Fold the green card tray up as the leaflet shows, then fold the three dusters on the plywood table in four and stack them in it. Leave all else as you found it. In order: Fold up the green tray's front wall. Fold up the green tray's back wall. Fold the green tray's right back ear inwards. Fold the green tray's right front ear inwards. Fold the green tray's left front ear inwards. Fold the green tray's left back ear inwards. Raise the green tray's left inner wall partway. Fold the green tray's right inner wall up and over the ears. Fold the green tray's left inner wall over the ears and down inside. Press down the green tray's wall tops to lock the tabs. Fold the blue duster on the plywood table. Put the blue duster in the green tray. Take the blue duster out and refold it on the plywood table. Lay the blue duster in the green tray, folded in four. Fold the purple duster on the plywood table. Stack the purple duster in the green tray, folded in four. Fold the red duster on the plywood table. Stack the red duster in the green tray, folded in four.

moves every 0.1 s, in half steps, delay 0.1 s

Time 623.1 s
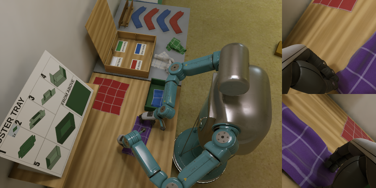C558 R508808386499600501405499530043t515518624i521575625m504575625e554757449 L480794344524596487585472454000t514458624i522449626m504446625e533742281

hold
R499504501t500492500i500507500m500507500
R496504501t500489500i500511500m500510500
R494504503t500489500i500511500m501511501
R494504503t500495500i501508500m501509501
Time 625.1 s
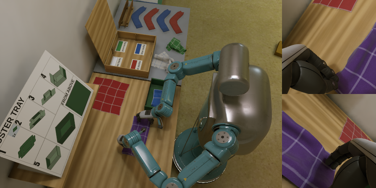C558 R505805387501600500404501529058t515511624i522583625m504584626e554756449 L480794344524596487585472454000t514458624i522449626m504446625e533742281

hold
hold
R490494501500498497500t500505500i500494500m500495500
R479488501499498493500t500511500i500489500m500489500
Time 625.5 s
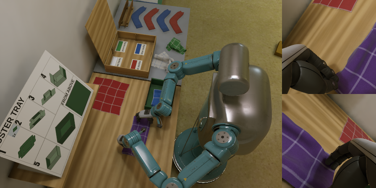C558 R505804387502600499404503529057t515511624i522583625m504583625e553755449 L480794344524596487585472454000t514458624i522449626m504446625e533742281

R473488501497498492500t500512500i500488500m500488500e487480496
R472490500499496493500t500503500i500498500m500499500e487478496
R469490503499496493500t501511498i499493499m500497499e486474494
R469492503497496492500t500502500i500498500m500497500e487468493 L500500500
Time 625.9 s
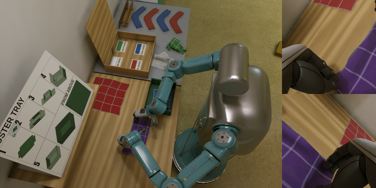C558 R499802387508600498404508527038t515520624i522573626m504574625e551752449 L480794344524596487585472454000t514458624i522449626m504446625e533743281

R472496503497498492500t500505499i500495499m500497499e490474493
R472498503497498492500t501513497i500489498m500494499
R472504503497498492500t500501500i500499500m500499500
R470508504499500493500t500506499i500497499m500498500
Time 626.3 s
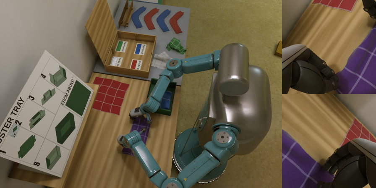C558 R493801388515599496404515525020t516531623i521564624m504569624e549747447 L480794344524596487585472454000t514458624i522449626m504446625e533742281

R477512506499500493500t499492502i500507501m500502501
R483516503497500494500
R489522503
R494524500
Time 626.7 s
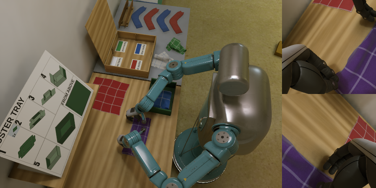C558 R489804389520598495405520524029t515526624i521569625m504570625e549746443 L480794344524596487585472454000t514458624i522449626m504446625e533742281

R500516500500500500500
hold
Li500502499
Lt500497499
hold
Rt500506500i500496500m500495500
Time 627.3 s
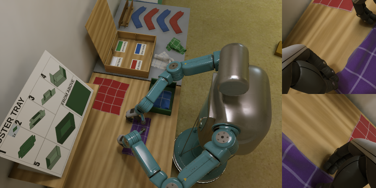C558 R489807389520598495405521524031t515524624i521570625m504570625e549748442 L480794344524596487585472454000t514458624i522448626m504446625e533742281

R501500499501500501500 Li499503499
R504502499501500504500i500496500m500495500
R504502499500500506500t500505500i500496500m500495500
R506502500501500504500i500496500m500495500
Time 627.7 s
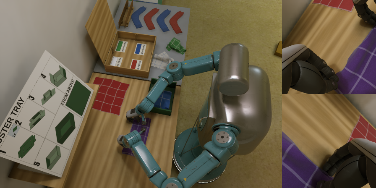C558 R489807389518598495405519525021t515530624i521566625m504565625e549748443 L480794344524596487585472454000t514457624i522448626m504446625e533742281

R504502499501500504500t500504500i500496500m500495500 Lt501497499
R504502499501500504500t500504500i500496500m500495500
R504500499501500504500t500504500i500496500m500495500
R504500499501500504500t500504500i500496500m500495500
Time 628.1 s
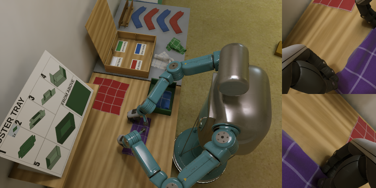C558 R490807388515599496404515525010t515535624i521561625m504559625e550749444 L480794344524596487585472454000t514457624i522448626m504446625e533742281

R503500500501500504500t500505500i500496500m500495500
R506500500501500504500t500505500i500496500m500495500
R507498499501500504500t500505500i500495500m500495500
R507498499501500504500t500505500i500495500m500495500
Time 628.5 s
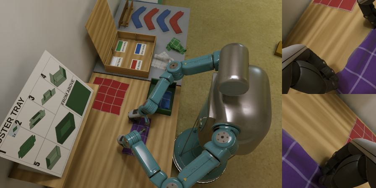C558 R491807388512599497404512525001t515539625i521557625m504553626e550749445 L480794344524596487585472454000t514457624i522448626m504446625e533742281

Rt500506500i500495500m500494500
Ri500494499
Rt500506499i500493499
Rt501509497i499494498m500495497
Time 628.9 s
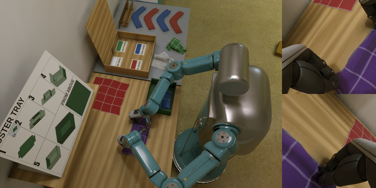C558 R491807388510599498404510525000t515541626i521553626m504549627e550749445 L480794344524596487585472454000t514457624i522448626m504446625e533742281

Rt502522492i498487494m501492495
Rt503532486i497481491m501489493
Rt505533485i498482491
hold
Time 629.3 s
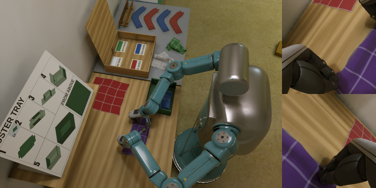C558 R491807388510599498404510525000t515544625i521548625m506546625e550749445 L480794344524596487585472454000t514457624i522448626m504446625e533742281

hold
hold
hold
hold
hold
hold
Rt503531485
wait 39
R494490500499500499500t503529487i497481491m498492495
R492480500499500496500t501512494i499494497m497501498
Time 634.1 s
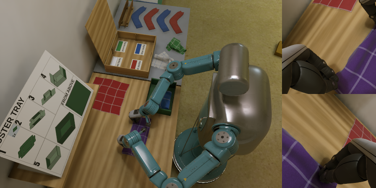C558 R491807388510599498404510525000t516545625i522550626m507546625e550749445 L480794344524596487585472454000t514457624i522448626m504446625e533742281

R490480499499498493500t500492499i500510499m497516500
R490486496499494493500t500483500i500515500m498521501
R489490492499490490500t500480500i499516500
R487494487497486489500t500484500i499512500m500511500
